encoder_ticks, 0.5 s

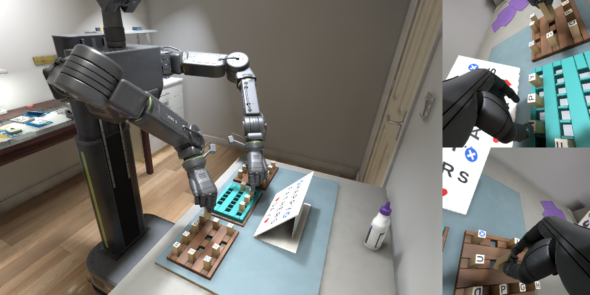R joints 107 28 -138 114 53 -69 132, 502 -170 114, -1 -1 -100, 85 -53 0, 4, tips 13 27 104, 13 49 105, 6 38 53, -9 36 47, -18 35 43. L joints 91 24 -122 84 93 -22 1, 559 25 86, 0 1 -100, -52 85 1, 23, tips 13 -15 104, 13 -64 105, 5 -36 62, -8 -34 54, -18 -33 49. Torso joints 685. Base. Camera 791 -657 588, -41 79 -45, 89 46 1
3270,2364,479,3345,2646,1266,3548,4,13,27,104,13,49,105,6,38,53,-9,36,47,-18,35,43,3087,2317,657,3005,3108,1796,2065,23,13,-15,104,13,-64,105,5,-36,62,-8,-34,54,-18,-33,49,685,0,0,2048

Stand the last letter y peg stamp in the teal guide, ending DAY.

3176,2498,603,3389,2465,1468,3088,0,14,38,101,15,38,101,6,38,53,-9,36,46,-18,35,43,3012,2370,774,3152,2515,1403,3020,23,13,-15,104,13,-64,105,5,-37,62,-8,-34,56,-18,-33,49,683,0,0,2048
